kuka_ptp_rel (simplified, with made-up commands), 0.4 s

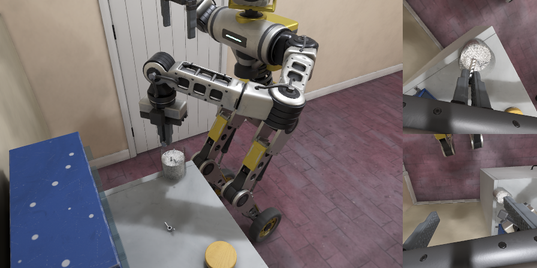R joints 145 8 -103 79 -36 98 -111, 341 17 378, 0 0 -100, 0 100 0, 110. L joints 89 34 -77 89 88 -102 87, 489 155 144, 1 0 -100, -54 84 0, 7. Torso joints 346. Camera 786 701 654, -48 -62 -63, -79 61 0

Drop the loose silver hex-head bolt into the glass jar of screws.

L: PTP_REL {A1 -1.34, A2 1.49, A3 -0.09, A4 3.50, A5 -0.54, A6 0.83, A7 4.48}
L: GRIP(0.0)
